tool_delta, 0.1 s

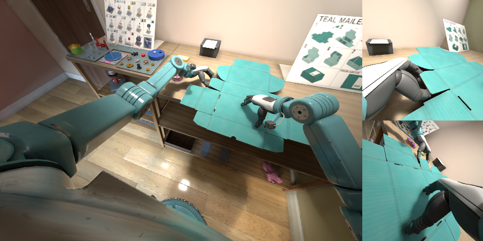R 304 414 331, 5 99 14, -25 -13 96, 96, tips 15 -10 123, 21 106 124, 4 106 125. L 164 411 538, 67 66 -35, -53 9 -84, 28, tips 15 -25 124, 21 -69 125, 4 -68 125. Base. Camera 1231, 0 81 58, 100 0 0

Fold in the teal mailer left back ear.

R498502507511509500500t501501500i500500500m500500500 L500500500500500500501t500501500i500500500 B500500500
